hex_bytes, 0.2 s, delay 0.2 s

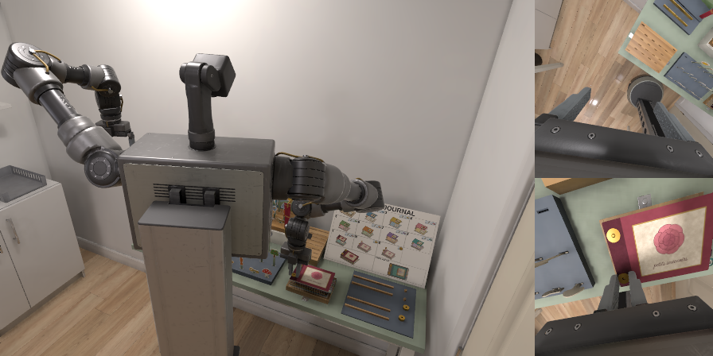R 131 922 1014, 0 100 0, 91 0 -41, 18. L -558 506 1193, 0 100 0, 100 0 -8, 110. Base. Camera 1797, 1 45 89, 100 -3 0

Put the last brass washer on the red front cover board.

7FF805826800800800DF1800800800800800800000800800800
